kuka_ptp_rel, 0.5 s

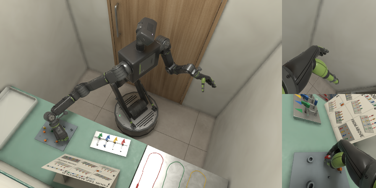R joints -45 48 86 54 84 -84 -72, 44 -757 27, 0 0 -100, 99 -12 0, 1, tips 15 35 124, 16 59 125, 6 43 73, -10 40 65, -21 39 58. L joints 15 13 -3 130 -13 -87 98, 521 278 184, 82 -30 -49, -29 -95 9, 96, tips 15 12 123, 21 -106 124, 4 -106 125, -13 -107 122, -28 -104 102. Torso joints 471. Base. Camera 757 -723 1542, -35 36 -86, 68 73 3

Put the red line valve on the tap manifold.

R: PTP_REL {A1 -1.45, A2 0.31, A3 1.82, A4 1.53, A5 0.23, A6 -1.35, A7 1.65}
R: GRIP(0.0)
R: SET_thumb({thumb_x 0.1, thumb_y 4.4, thumb_z -1.8})
R: SET_index({index_x 0.2, index_y -4.5, index_z -1.7})
R: SET_middle({middle_x 0.1, middle_y 0.3, middle_z -4.4})
R: SET_ring({ring_x 0.2, ring_y -0.2, ring_z -4.5})
R: SET_little({little_x 0.2, little_y 0.1, little_z -2.8})
